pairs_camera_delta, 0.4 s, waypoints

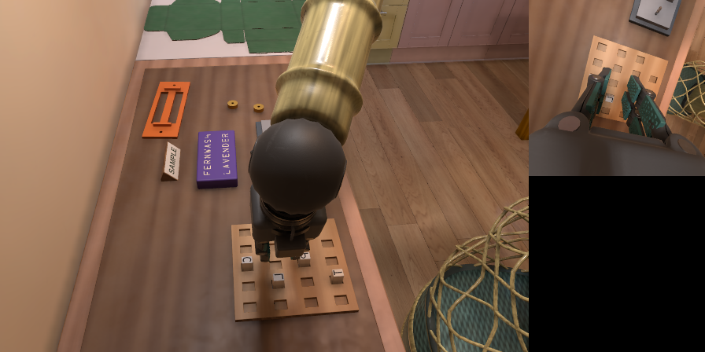R 21 91 579, -4 43 90, 100 -6 7, 30. Camera 555, 1 -71 -70

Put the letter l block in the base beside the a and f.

position x=-1 y=+18 z=-1 rotation rx=-0.2 ry=-0.2 rz=+0.1
